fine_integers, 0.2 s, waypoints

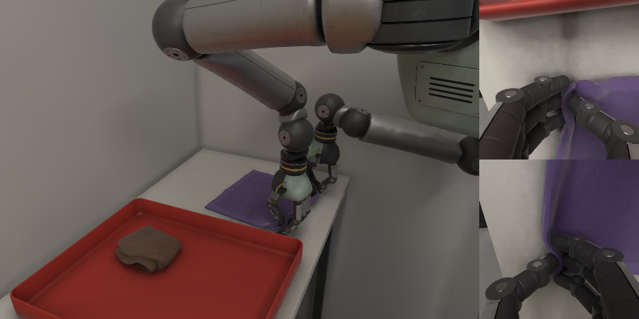R 417 -111 821, 6 2 -100, 91 41 6, 2, tips 0 -9 145, 23 1 146, 0 10 147, -23 0 144. L 352 88 821, 2 1 -100, 98 22 2, 2, tips 0 17 144, 23 2 144, 0 -3 147, -23 3 144. Base. Camera -138 696 1357, 67 -61 -43, -68 -74 0
41745,-11071,82082,16847,26078,729,181,0,-921,14497,2303,126,14578,0,1030,14680,-2303,-43,14449,35211,8789,82066,19581,24371,306,215,0,1689,14397,2303,150,14413,0,-296,14681,-2303,253,14449,0,0,0

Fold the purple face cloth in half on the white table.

42874,-10796,83982,16876,26111,610,0,0,74,14033,2303,-206,14444,0,310,14424,-2303,-33,14392,36300,9064,84032,19739,24574,-115,0,0,922,14144,2303,203,14386,0,350,14410,-2303,407,14373,3,-5,0
